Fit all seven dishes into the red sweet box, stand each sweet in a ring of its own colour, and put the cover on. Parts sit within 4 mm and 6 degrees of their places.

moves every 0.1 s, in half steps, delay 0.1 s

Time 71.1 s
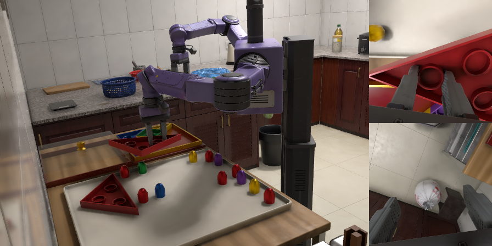C518 R490582662500600500450500414094e557524713 L471607523500600500402500478037e525553460

L532498582502552501500
L532498582502552501500
L532498582500552500500
L534498583500554500500
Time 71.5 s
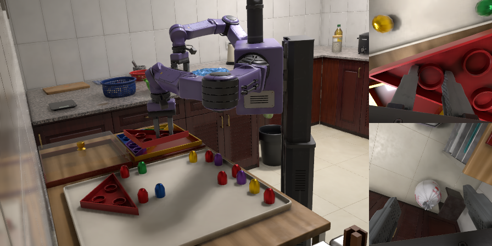C518 R490581662500600500450500414094e557524713 L475607535500600500400500503037e519553463

L535498581500554500500
L535498581502552501500e441498545
L534498580502552501500
L532500582502552501500
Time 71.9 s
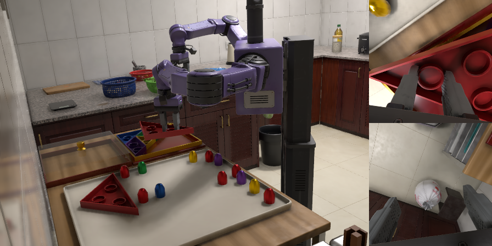C518 R490582662500600500450500414094e557524713 L480607548500600500405500533037e509551469

L532502582502552501500
L532510579500550500500
L530520575500548500500e446512559
L527532562500540500500
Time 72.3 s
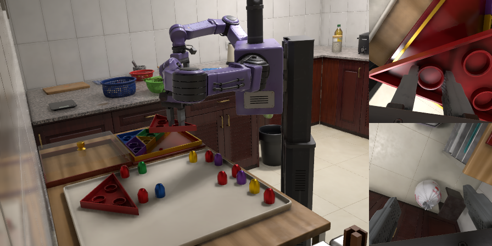C518 R490581662500600500450500414094e557524713 L485607561500600500419500558037e499550478

L523540551503532500500
L514540534503522500500
L509532520
L504520508502506501500
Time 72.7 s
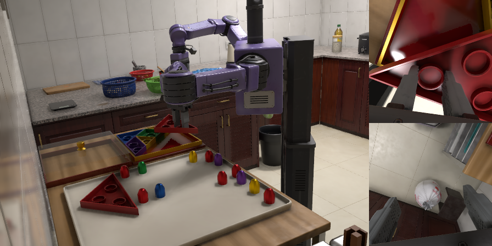C518 R490582662500600500450500414094e557524713 L489613570500600500432500573037e493554486

hold
hold
hold
hold
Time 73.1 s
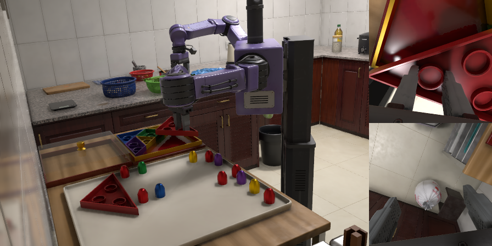C518 R490581662500600500450500414094e557524713 L489616571500600501434500575037e492555487

L500502500
L500506500499500502500
L503510500
L503512500
L501512498
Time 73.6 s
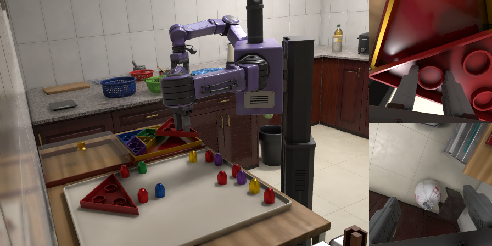C518 R490582662500600500450500414094e557524713 L490617571500600500434500575037e492555488

L500512500
L500512500
L500514500
L500514500
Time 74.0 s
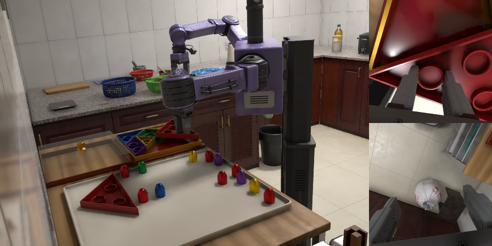C518 R490581662500600500450500414094e557524713 L490619571500600500434500575037e492556488

L500514500
L500512503
L500512503
L500512503e499514504
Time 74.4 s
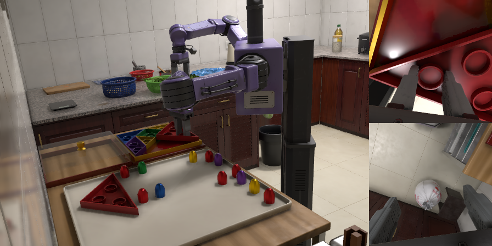C518 R490581662500600500450500414094e557524713 L490622571500600500434500575037e492558488

L502514501
L502512501
hold
L500502500
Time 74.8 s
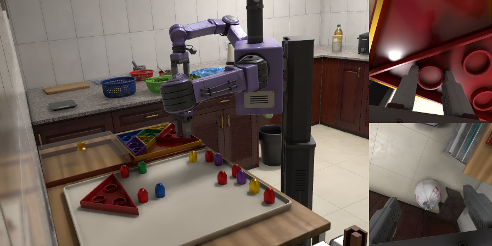C518 R490581662500600500450500414094e557524713 L490623572500600500434500575037e491560488

hold
hold
L500500500
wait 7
L500500500500500500510
L500500500500500500508
hold
hold
hold
hold
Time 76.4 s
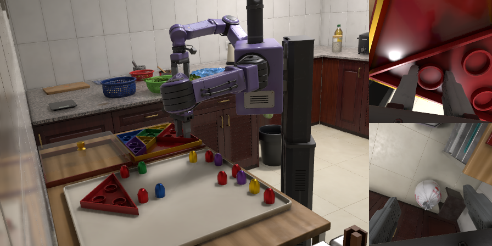C518 R490581662500600500450500414094e557524713 L490624572500600500434500575045e491560488

L500498500
L500488500
L500476500
L498458493
L492448481
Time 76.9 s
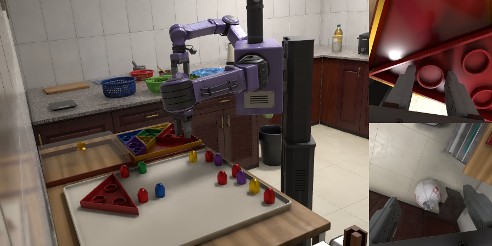C518 R490581662500600500450500414094e557524713 L490622572500600500434500575045e491559488

L482448452
L471456424e554484428
L459472394e578500408
L453486376e592508407
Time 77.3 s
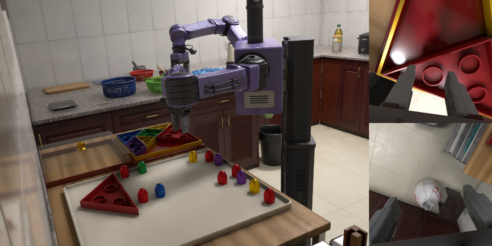C518 R490582662500600500450500414094e557524713 L487614566499600500434500575045e496554482

L449496365e602510410
L447500361
L445500360
L444500359
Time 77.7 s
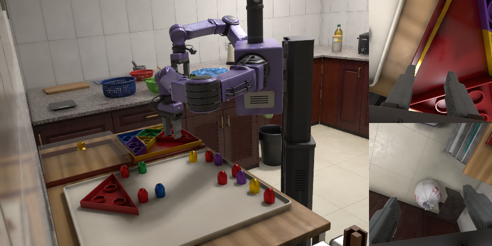C518 R490582662500600500450500414094e557524713 L480613546500600500434500575045e511556468

L445500357
L445500357
L446500358
L445500360
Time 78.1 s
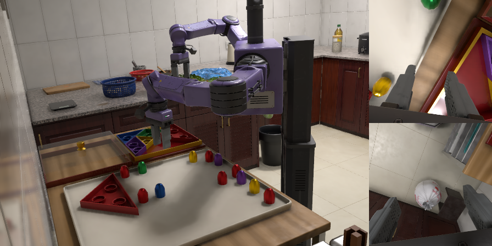C518 R490581662500600500450500414094e557524713 L471612523500600500434500575045e527556460

L445500360
L445500360
L446500358
L446500358
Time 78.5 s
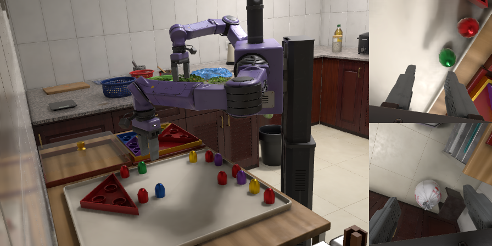C518 R490581662500600500450500414094e557524713 L463612500500600500434500575045e535556457

L446500358
L447500361
L446504365
L448510375
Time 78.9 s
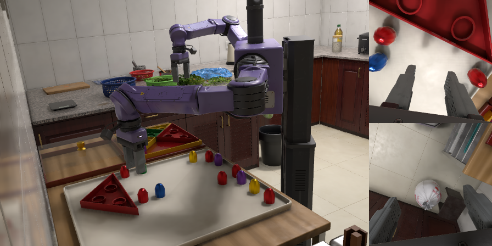C518 R490581662500600500450500414094e557524713 L454613478500600500434500575045e536556457

L456520394
L466528417
L478530444
L485524468
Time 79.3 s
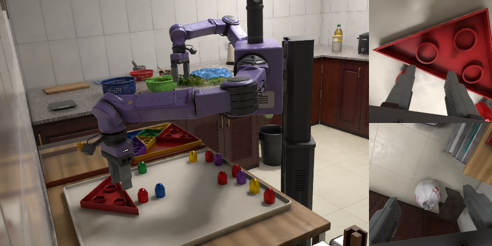C518 R490581662500600500450500414094e557524713 L448615459500600500434500575045e531556458

L491516485
L497508495
hold
hold
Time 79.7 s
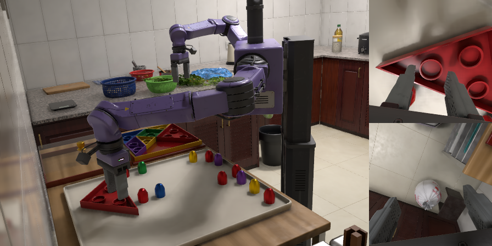C518 R490581662500600500450500414094e557524713 L446618455500600500434500575045e529556459

hold
L499506502
L499510502
L500520503
L500526503
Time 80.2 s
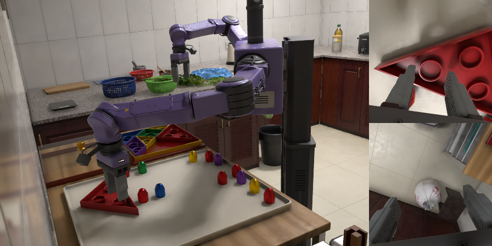C518 R490581662500600500450500414094e557524713 L446620455500600500434500575045e529556459

L502528501
L500526500
L500520500
L500514500
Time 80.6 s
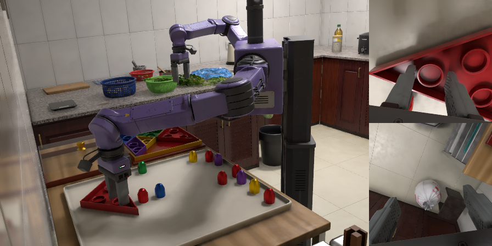C518 R490581662500600500450500414094e557524713 L446624455500600500434500575045e529557459

hold
hold
hold
L500500500501500498484
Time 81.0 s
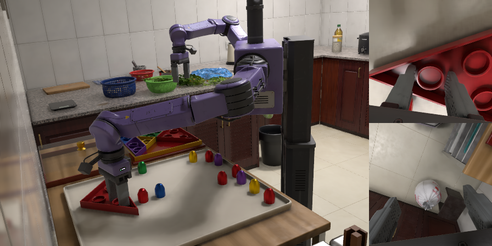C518 R490581662500600500450500414094e557524713 L446625455500600500434500575045e529557459

hold
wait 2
L500498500
L500488500
L500474500
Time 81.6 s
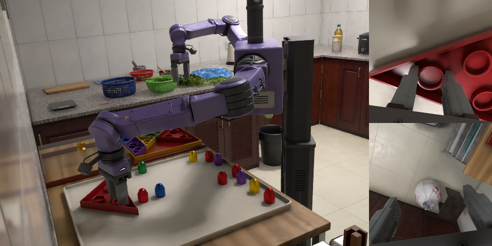C518 R490581662500600500450500414094e557524713 L446625455500600500434500575037e528557459

L501452506502502501500
L503434512502506501500
L508424529502514501500
L511424547500524500500
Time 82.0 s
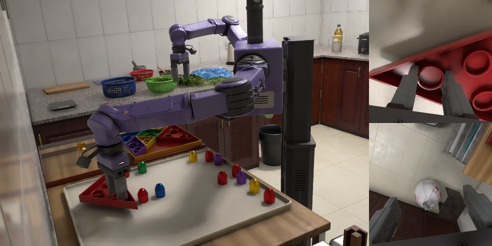C518 R490581662500600500450500414094e557524713 L446619456500600500435500576037e529556459

L515436568500534500500
L517454585500542500500
L518472593500548500500
L520486597500550500500
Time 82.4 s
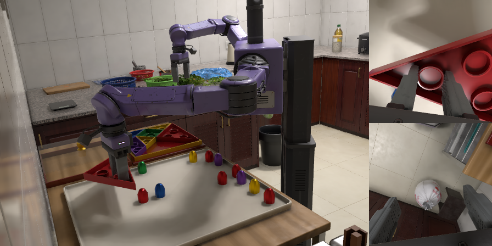C518 R490581662500600500450500414094e557524713 L447609465500600500448500585037e531555458

L522494599500550500500
L522498599500550500500
L522500599503550500500
L522500599503550500500
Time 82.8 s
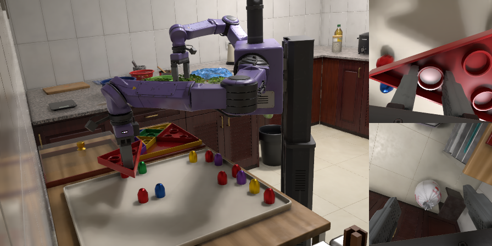C518 R490581662500600500450500414094e557524713 L450607481500600499473501596037e531555458

L522500599503550500500
L522498599501550498500
Re500498500 L520498600500550500500e471504510
L520498600500550500500
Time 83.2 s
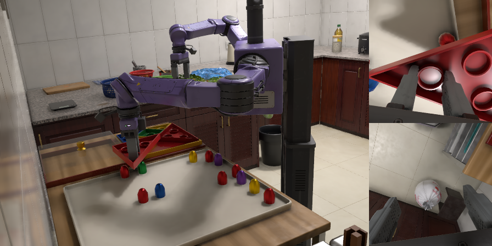C518 R490581662500600500450500414094e557524713 L453607496500600500501500600037e529555459

L522500599502550501500
L522498599503550500500
L522498599503550500500
L522498599501550498500
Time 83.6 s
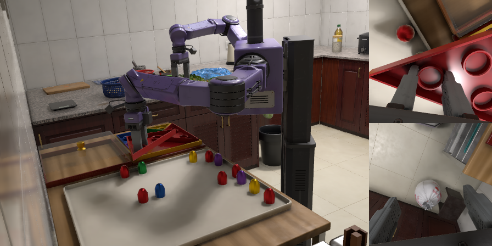C518 R490582662500600500450500414094e557524713 L456607512500600500529500596037e523555461

L522500599500550500500
L520502597500550500500
L520512595500548500500
L519524589501546498500
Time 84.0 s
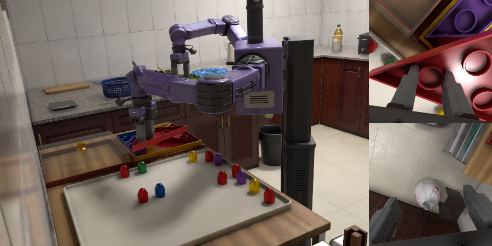C518 R490582662500600500450500414094e557524713 L459607528500600500554500584037e515555465

L517534575503538500500
L514540560503530500500
L510536539502520501500
L505530522500512500500
